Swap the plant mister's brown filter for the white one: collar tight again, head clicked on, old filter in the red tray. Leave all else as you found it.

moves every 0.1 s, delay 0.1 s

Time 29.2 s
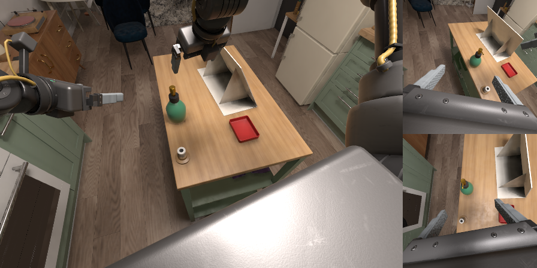C555 R492574364476587542587500550110e567505344 L436579338526560576595499468110e360542266 E476555

R474517529497498499500e478498501 L514547528508506496500
R475516529498498499500e476505505 L515546527509505496500
R476516529498498499500e474513508 L517546526509505496500
R477517529498499499500e473515508 L516547526509505496500
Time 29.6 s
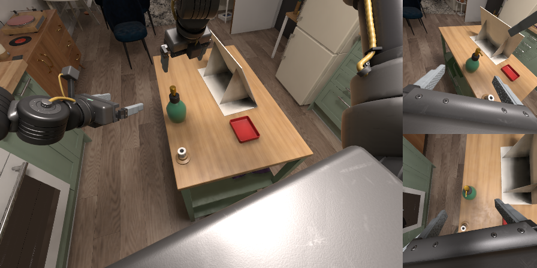C555 R482581376477590538585499552110e557506345 L443598349535550579592498460110e362571265 E476555

R475517529497499499500 L515547527510506496500
R475518528498498499500 L514547527510506496500
R478520524498498499500 L515547527510505495500
R484521519498499499500 L516546527510505495500
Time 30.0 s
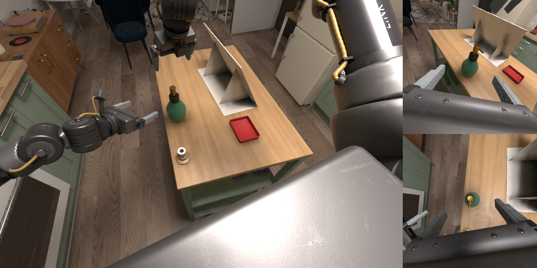C555 R473589387478592534584500554110e546513348 L449618359544538581588498453110e370595261 E476555

R490523512498499499500 L518545527509505496500
R494525508498499499500 L518544526509505496500
R496522505499499499500 L516539523508505497500
R498517502 L512532518507504497500
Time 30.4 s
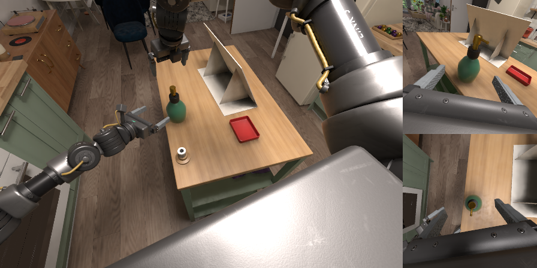C555 R469598391480593531584500555110e540519350 L456635370552527581584499446110e382608263 E476555

R499511500500499500500 L508520512505502498500
R500507498 L505511506503501499500
R500502499 L503504502
hold
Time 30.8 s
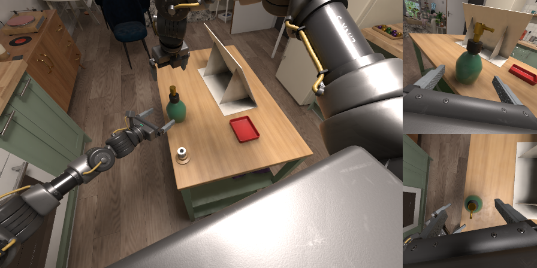C555 R469601391479593531583500555110e539522350 L458641373554522581583500444110e387611265 E476555

R500500500
hold
hold
R501510500500500500460 L505510508
R501521500500500500460 L510520516
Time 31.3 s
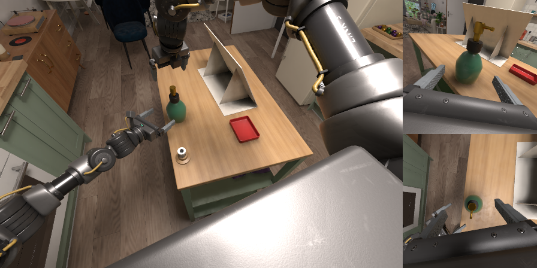C555 R469603391479593531583500555109e540522351 L459642374554522581583500444110e389612266 E476555

R501530500500500500460 L517524523
R501530501500500500460 L518520527
R501526501 L519514528
R500521500500500500500 L518509528
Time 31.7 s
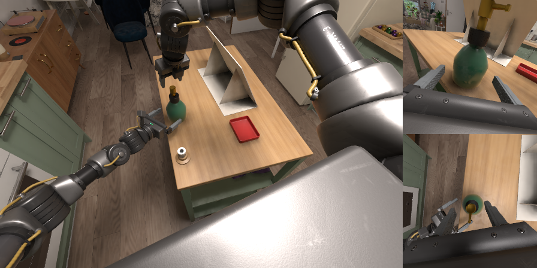C555 R469614391480593531583500556054e539529352 L466651384555522581583500444110e403613274 E476555

R500517499 L517506526
R500514499 L515506522
R500511499 L511504516
R500507500 L507502509
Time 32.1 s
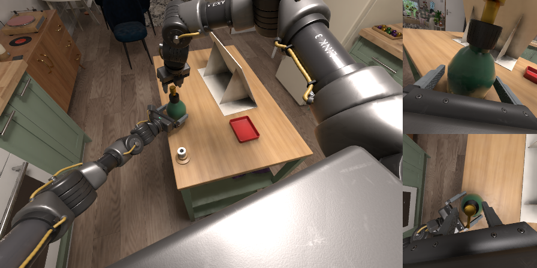C555 R470620391480593531583500555054e538534353 L472653393555522581583500444110e417610282 E476555

L502501504
hold
hold
hold
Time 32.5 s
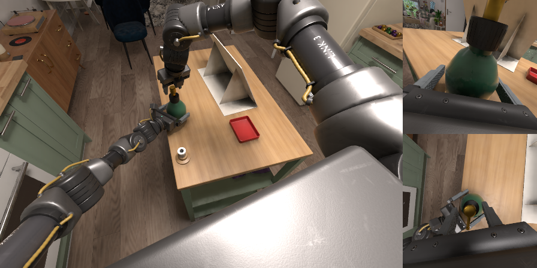C555 R470621391480593531583500555054e538534354 L473653395554522581583500444110e419610283 E476555

hold
R500500500500500500460 L501500500500500500460
R500500500500500500460 L500499499500500500460
R500500499500500500460 L500499499500500500460
R500500499500500500460 L499500500500500500460
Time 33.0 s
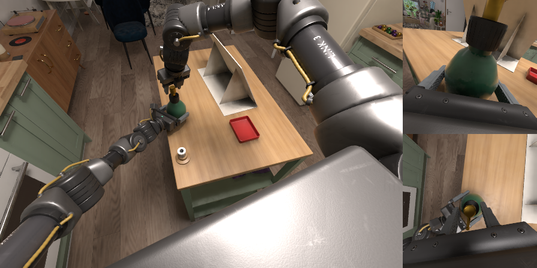C555 R469621391480593531583500555033e538534353 L473653394554522581583500444092e419610283 E476555

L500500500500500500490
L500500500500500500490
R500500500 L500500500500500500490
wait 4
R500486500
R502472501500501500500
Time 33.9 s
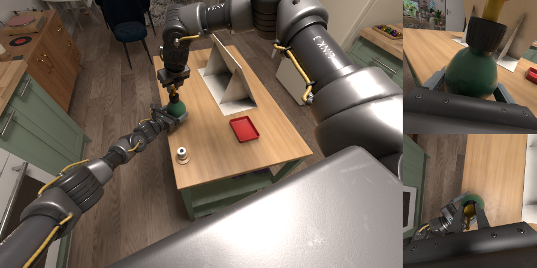C555 R469621391480593531583500556024e538534353 L473653395554522581583500444092e419610283 E476555

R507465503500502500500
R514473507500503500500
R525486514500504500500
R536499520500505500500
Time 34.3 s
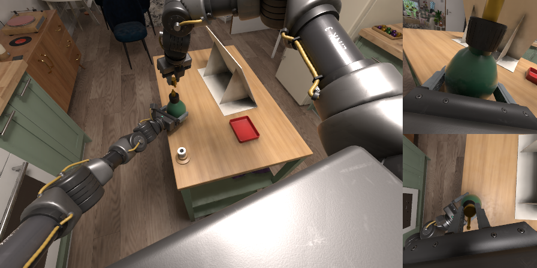C555 R473609393480593531585500553025e544527353 L473653395554522581583500444092e419610283 E476555

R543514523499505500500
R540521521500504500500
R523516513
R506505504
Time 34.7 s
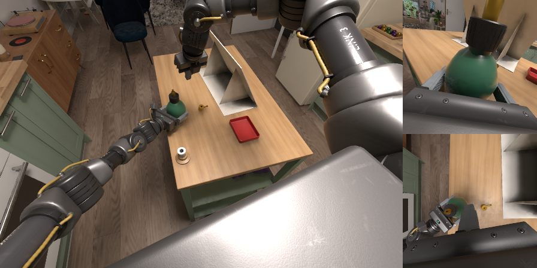C555 R489615401483593532588500547000e554531354 L472653394554522581583500444092e419610283 E476555

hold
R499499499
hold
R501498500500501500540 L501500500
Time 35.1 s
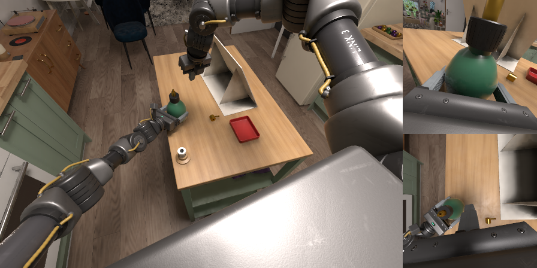C555 R489615402483593533588500548000e554531355 L473653395554522581583500444092e419610283 E476555

R500489500499504500540
R498480499497509501540
R495478497496514501540
R494483495495517501539
